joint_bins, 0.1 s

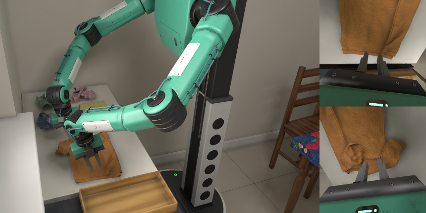R joints 61 10 -98 64 81 -73 -35, 555 -11 847, -23 1 -97, 97 1 -23, 25. L joints 56 35 -93 83 74 -74 -39, 510 206 840, -24 1 -97, -97 0 24, 24. Torso joints 839. Base. Camera 679 1141 1633, -36 -80 -49, -92 38 7

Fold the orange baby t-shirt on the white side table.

130 129 127 132 120 132 133 62 129 129 129 130 121 133 130 55 128 128 128 128
